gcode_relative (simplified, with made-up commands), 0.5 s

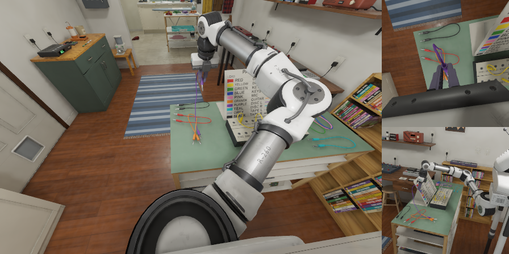R 823 -135 1047, 23 1 -97, 6 -100 1, 12. Base. Camera 248 -9 1356, 66 -8 -75, -12 -99 0

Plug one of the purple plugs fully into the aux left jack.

G91 G1 X18.3 Y9.5 Z124.3 A1.4 B-24.1 C-1.0 S0.0
